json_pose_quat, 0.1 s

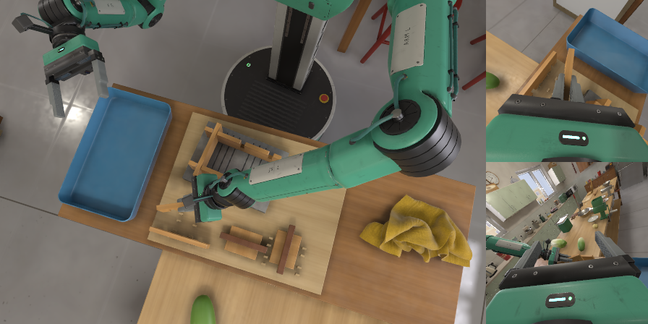R 605 -248 405, 76 65 -7, 58 -72 -38, 110. L 693 -13 163, 40 -60 -70, -83 -56 0, 11. Camera 700 180 1051, -19 -11 -97, -45 90 -2
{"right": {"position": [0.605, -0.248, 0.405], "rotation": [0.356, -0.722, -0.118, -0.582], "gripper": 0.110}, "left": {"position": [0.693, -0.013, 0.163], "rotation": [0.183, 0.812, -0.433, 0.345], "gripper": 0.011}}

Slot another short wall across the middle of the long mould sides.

{"right": {"rotation": [0.355, -0.722, -0.118, -0.582]}, "left": {"position": [0.672, -0.005, 0.174], "rotation": [0.152, 0.846, -0.363, 0.359], "gripper": 0.000}}
